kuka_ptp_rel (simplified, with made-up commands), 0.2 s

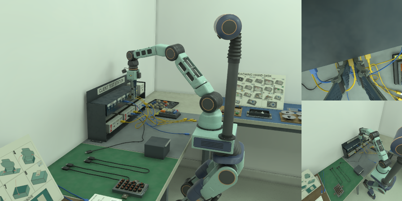R joints 14 39 -10 66 5 77 -23, 586 -205 999, -2 -1 -100, 0 -100 1, 13. Torso joints 295. Base. Camera -173 1665 1536, 31 -91 -27, -95 -33 2

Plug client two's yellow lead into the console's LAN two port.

PTP_REL {A1 0.00, A2 0.98, A3 0.06, A4 -1.65, A5 0.06, A6 0.71, A7 0.20}
GRIP(0.0)
